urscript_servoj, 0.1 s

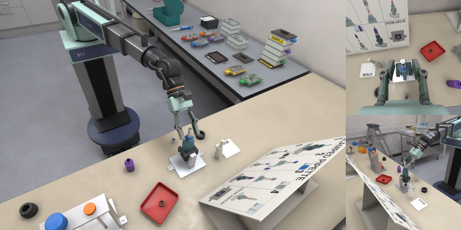R joints -15 87 86 95 -22 -42 -150, 840 150 173, 75 -6 -66, -8 -100 0, 44. Torso joints 649. Base. Camera 1156 -105 681, -59 35 -72, 49 87 3
servoj([-0.2576, 1.5143, 0.086, 0.095, -0.3818, -0.7252, -2.6241])
rq_move(139)
set_torso([0.649])
set_base([0.000, 0.000, 0.0000])

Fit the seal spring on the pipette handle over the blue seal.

servoj([-0.2610, 1.5232, 0.082, 0.091, -0.3816, -0.7344, -2.6243])
set_base([0.000, 0.000, 0.0001])
